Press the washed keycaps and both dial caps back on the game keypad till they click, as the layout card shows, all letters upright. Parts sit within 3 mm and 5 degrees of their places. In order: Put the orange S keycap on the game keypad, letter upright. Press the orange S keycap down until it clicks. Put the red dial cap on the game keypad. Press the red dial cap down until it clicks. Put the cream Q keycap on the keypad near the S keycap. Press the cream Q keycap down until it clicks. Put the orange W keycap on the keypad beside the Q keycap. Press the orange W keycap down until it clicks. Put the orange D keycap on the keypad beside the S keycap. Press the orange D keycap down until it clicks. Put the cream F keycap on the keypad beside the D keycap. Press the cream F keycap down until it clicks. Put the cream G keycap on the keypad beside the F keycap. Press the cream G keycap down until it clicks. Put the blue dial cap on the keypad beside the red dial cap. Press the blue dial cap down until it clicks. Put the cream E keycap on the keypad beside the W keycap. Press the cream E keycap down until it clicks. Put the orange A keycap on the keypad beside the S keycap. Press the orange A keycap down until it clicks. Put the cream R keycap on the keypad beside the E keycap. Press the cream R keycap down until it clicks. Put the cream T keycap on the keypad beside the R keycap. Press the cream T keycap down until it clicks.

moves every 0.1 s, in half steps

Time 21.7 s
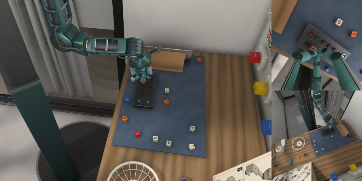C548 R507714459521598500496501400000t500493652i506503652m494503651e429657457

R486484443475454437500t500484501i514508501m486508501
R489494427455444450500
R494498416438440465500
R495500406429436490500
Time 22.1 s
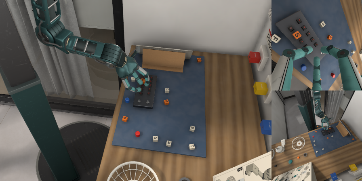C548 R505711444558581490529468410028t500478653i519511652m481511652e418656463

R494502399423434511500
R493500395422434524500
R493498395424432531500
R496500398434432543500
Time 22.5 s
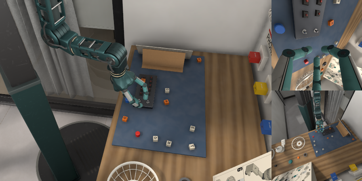C548 R503711421556579475570438463029t500477653i520511653m480511652e424656461

R499502403449432555500
R501504408472430566500
R502508417495434573500
R505514431516446570500
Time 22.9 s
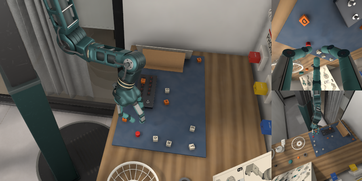C548 R501713402530593480595474518029t500477653i520511653m480511652e443656450

R506520446528456562500
R503522469523472541500
R502522490514488520500
R500516500
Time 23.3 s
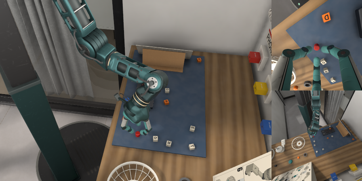C548 R501719395501600500593499537029t500477653i520511653m480511652e462649437

R500506500499500502500
R500500500
hold
hold
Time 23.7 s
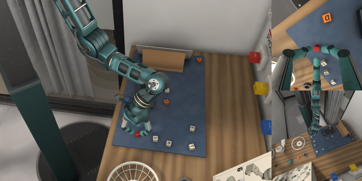C548 R501719395500600500593500537029t500477653i520511653m480511652e463649437

R500510500
R500522500
R500526500
R500524500
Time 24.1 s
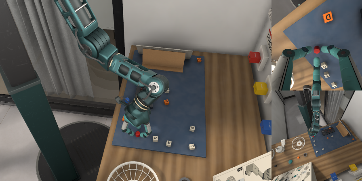C548 R501723395500600500593500537029t500477653i520511653m480511652e464648436

R502518501
R502510501t500502500i498499500m501499500
R500504500t500506500i495497500m504498500
hold
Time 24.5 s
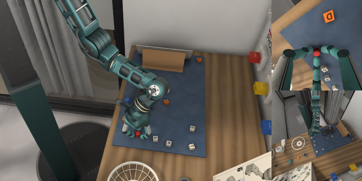C548 R501726395500600500593500537026t500480653i518511653m481511652e464648436

R500500500t500506500i495497500m504498500
Rt500505500i495497500m504498500
Rt500505500i495497500m504498500
Rt500500499i499500499m502499500
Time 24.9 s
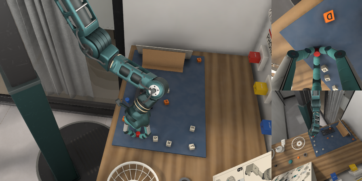C548 R501726395500600500593500537016t500485653i514508654m485509653e464648436

Rt500504498i495497497m504498498
Rt500508496i491495494m508495495
Rt500509496i489494494m509495494
Rt500507497i492495496m507496496
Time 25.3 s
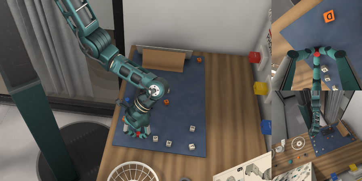C548 R501726395500600500593500537014t500486653i513508652m486508652e464648436

hold
hold
R499484502499500497500
R499470502494500493500
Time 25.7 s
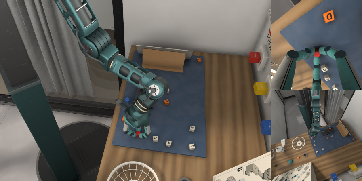C548 R501724395501600500593499537015t500486652i513508652m486508652e463648436

R499466508482496480500
R500466517472494468500
R500468532462488455500i491495495m508495496
R505472553448476439500t500508496i490494495m509495496
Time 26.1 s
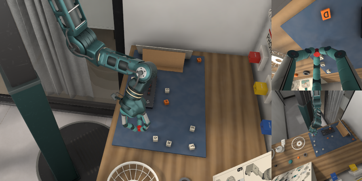C548 R502717398523596481590487543015t500486653i513508652m486508652e447655448

R512474580450464442500t500509496i489493494m510494495
R521478607466450466500
R529486614487442501500
R533494603507444537500
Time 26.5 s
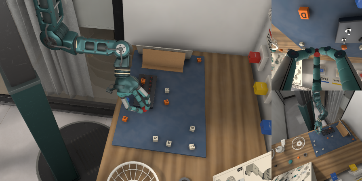C548 R507712419553580472565482573014t500486652i513508652m486508652e423656458

R533504581518454565500
R529512558525466580500
R519516535523478573500
R511516517517490550500
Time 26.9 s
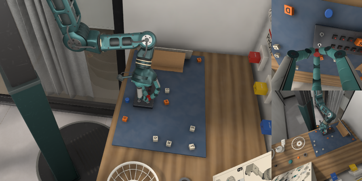C548 R511714432517598494550497587014t500486652i513508652m486508652e447655455

R502514507510496525500t500506497i493496497m507496497
R497506501
R496502499501500503500
hold
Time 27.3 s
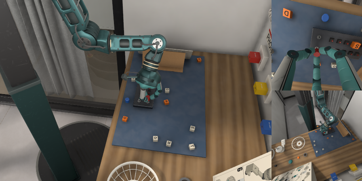C548 R511716433500600500547500588015t500486652i513508652m485508652e454654455

hold
R502508501
R503514499
R500514500
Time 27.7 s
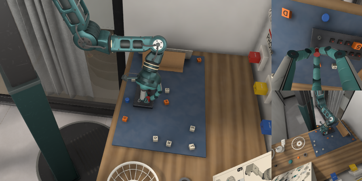C548 R511718433500600500548500588015t500486652i513508652m485508652e454654455

R500514500
R500510500
R502506501t500505498i494497497m506497497
R500504500t500502499i498499499m502499499
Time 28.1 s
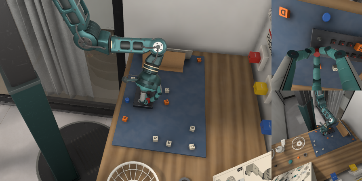C548 R511720433500600500548500588015t500486652i513508652m485508652e455654454

R500502500t500499500i501500500m499500500
Rt500499500i501501500m499501500
Rt500498500i502501500m498501500
R500496500t500498500i502501500m498501500
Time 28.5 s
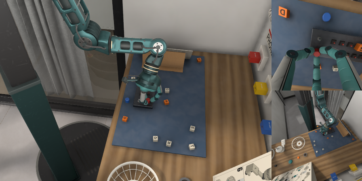C548 R511720433500600500548500588018t500484653i515509653m484509652e455654454

R500490500t500494500i505503500m495503500
R502484501t500494500m497502500
R502480501
R502484501
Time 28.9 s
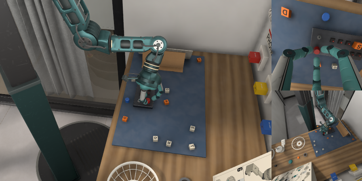C548 R512717433500600500548500588029t500478653i519511653m480511652e455654455

hold
hold
hold
Rt500506500i495497500m504498500
hold
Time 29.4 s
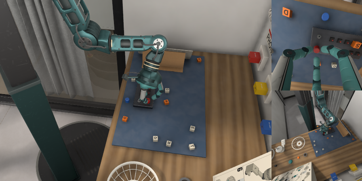C548 R512717434500600500548500588028t500478653i519511653m481511652e455654455

Rt500506500i495497500m504498500
Rt500506500i495497500m504498500
Rt500505500i495497500m504498500
Rt500506500i495497500m504498500
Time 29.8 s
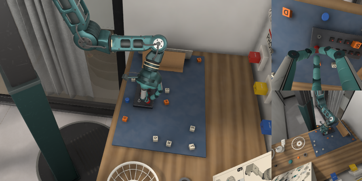C548 R512717433500600500548500588012t500487653i512507653m486508652e455654455

Rt500506500i495497500m504497500
Rt500506500i495497500m504498500
Rt500506500i494497500m504497500
Ri495497499m505497500
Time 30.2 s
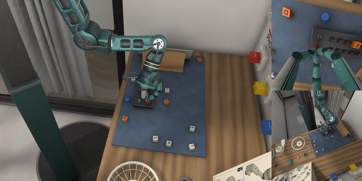C548 R512717433500600500548500588002t500493653i508505654m490506653e455654455

R500502500m505497500
R500504500m505497500
R500510500t500505498i494496497m504498498
R497516501t500505497i493496497m504498497
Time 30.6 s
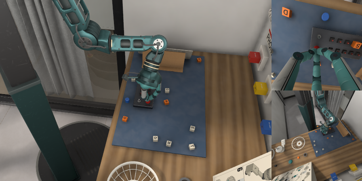C548 R512717434500600500548500588000t500493654i507504654m492505654e455654455

R495522502t500507497i492495496m505497496
R495526502500500500500t500510495i489494494m508495495
R495528502
hold
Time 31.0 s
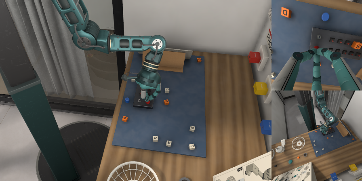C548 R512717434501600500548500588000t500493654i506504653m492505653e454654455

hold
R498512499
R501498498499500497500t500509496
R502482490491502473500t500503497i496498497m503498497
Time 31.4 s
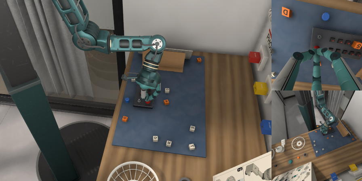C548 R512717433504600499548499588000t500494654i507504653m493504653e454654455

R499470480483502444500t500492499i506503499m494503499
R493472463473502425500t500484499i512507499m489507500
R496482443466504421500i512507500m489507501
R508490419470506445500
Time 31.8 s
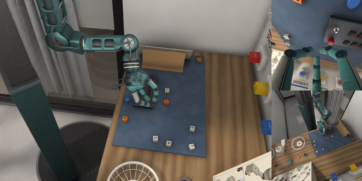C548 R513711423551583479548493588024t500479653i517510652m483510653e429657457

R518498398475508475500m496502500
R526504388484508502500i502501500
R523506389496506522500
R520506405516504547500
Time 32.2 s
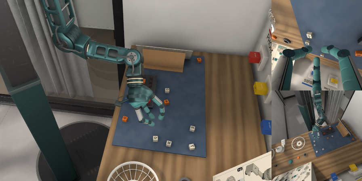C548 R517712399545584471552502586028t500477653i519511653m481511652e435657456

R514512424532502566500
R513516449539500565500
R512520468537498555500
R506522483524498537500
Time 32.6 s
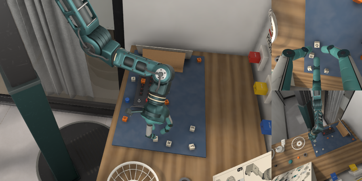C548 R519716390505600497550500586029t500477653i520511653m480511652e464649440

R502522494512500518500
R497516501
hold
R497500501500500500500
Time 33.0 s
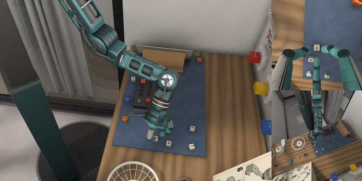C548 R518719390501600500550500586029t500477653i520511653m480511652e471645436

hold
R500502500
R500512500500502500500
R497524501500504500500
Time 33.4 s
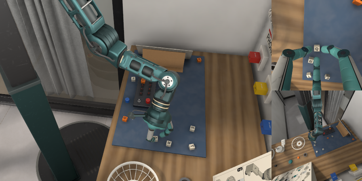C548 R518721390500600500551500586029t500477653i520511653m480511652e471645435

R497526501500506500500
R497524501
R500516500
R500512500t500502500i498499500m501499500
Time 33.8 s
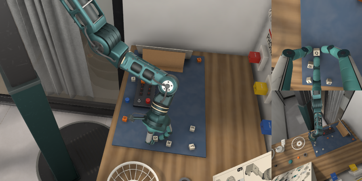C548 R518725390500600501553500585029t500478653i520511653m480511652e473643434

Rt500505500i496497500m504498500
Rt500505500
R500500500t500505500i495497500m504498500
Rt500505500i495497500m504498500
Rt500500499i500500499m502499500
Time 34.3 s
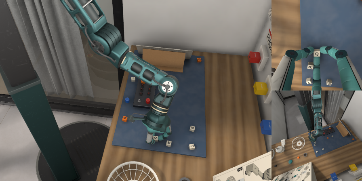C548 R518726390500600500553500585020t500483653i516509653m484509653e473643434

Rt500504498i495497497m504498498
Rt500507496i491495494m508495495
Rt500507497i492495496m507496496
Rt500505498i494496497m504498498
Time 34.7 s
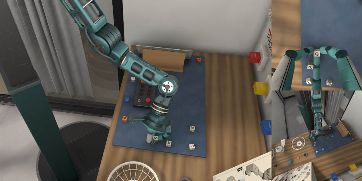C548 R518726390500600500553500585018t500483652i515509652m486508652e473643434

hold
hold
R500486500498500499500
R499472502496504494500
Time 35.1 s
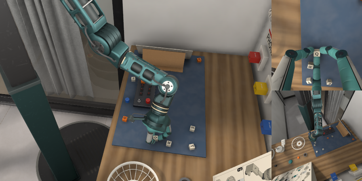C548 R518725390500600500553500585018t500483652i515509652m485509652e473643434

R499466515487518478500
R495464530478532464500
R493466547479550449500i493496497m505497497
R492474559488564437500t500506497i493495497m506496497
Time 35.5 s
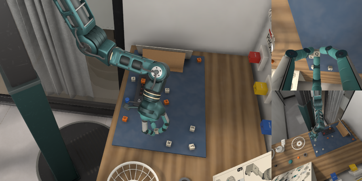C548 R518717395523596484570495571018t500483652i515509652m485509652e458652445

R494482566504572435500t500507497i492495496m507496497
R494488571518576436500i492494496
R498492572535576443500i491494496
R497496574549574450500i491494496
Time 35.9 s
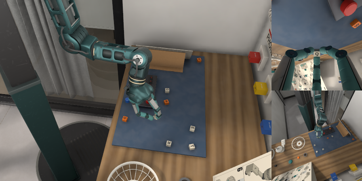C548 R518714410552581471585453522018t500483652i515509652m486508652e441656453

R498496577561572459500i492494496
R498498578569570466500
R500498579571568472500
R500496579573568477500
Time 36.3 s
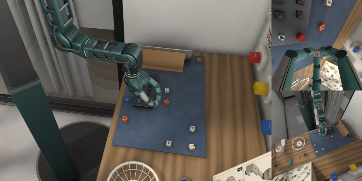C548 R517713427559577478563438453018t500483652i515509652m486508652e433657456

R500496579574568479500
R500498579576568482500
R500498577576568491500
R500496577575570501500
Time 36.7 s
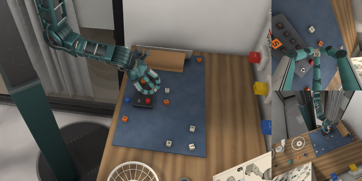C548 R517712444560579490520473406018t500483652i515509652m486508652e425657459

R502498574568570518500
R503502570559566531500i492494496
R507504560544562541500i492494496
R505506553531556546500i492494496
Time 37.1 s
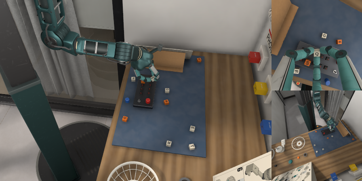C548 R517712459540592500471513405018t500483652i515509652m486508652e425657458

R504508546520550548500i492494496
R504512540508546550500i492494496
R504516529501532541500i492494496
R502520516500516528500i492493496
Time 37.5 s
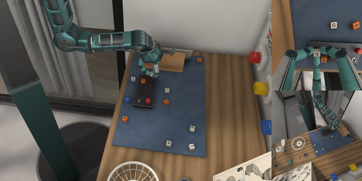C548 R517715468507600500439504421018t500483652i515509652m486508652e437657456

R500516504501506515500t500505498i494495497m504498498
Ri494495497
R498500499i494495497
Ri494495497
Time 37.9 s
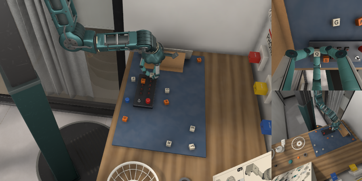C548 R517717469500600500437500423018t500483652i515509652m485509652e440656456

Ri494495497
R500504500i494495497
R500510500i494495497
R500514500i494495497
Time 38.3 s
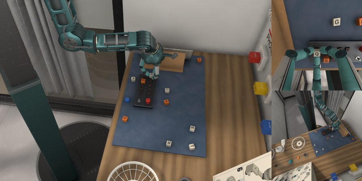C548 R517718469500600500437500423018t500483652i515509652m485509652e440657456

R500514500i494495497
R500510500i494495497
Ri494495497
R500502500i494495497
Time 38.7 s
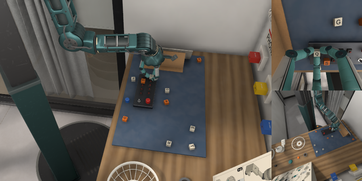C548 R517720469500600500437500422018t500483652i515509652m485509652e440656456

Ri494494497
Ri494494497
Ri494494497
Rt500505498i495495497m503498499
Rt500502499i498498499m501499499
Rt500499500i501500500m499500500
hold
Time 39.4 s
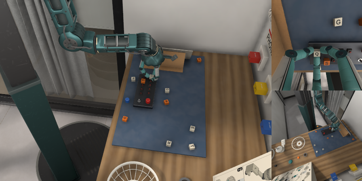C548 R517720469500600500437500422020t500482652i516509653m484509652e440656456

Rt500498500i501501500m498501500
Rt500498500i502501500m498501500
Rt500497500i503502500m497502500
Rt500497500m498501500
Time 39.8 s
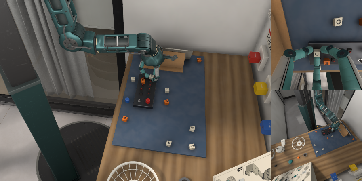C548 R517721469500600500437500422025t500479653i518511653m482510652e440657456

Rm498501500
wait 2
R500496500
R500492500
R500486500
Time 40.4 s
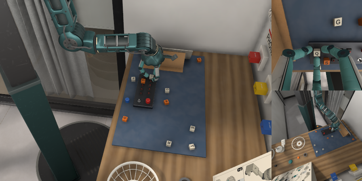C548 R517720469500600500437500422028t500478652i520511653m481511652e440657456

R498480499
R497484501
hold
hold
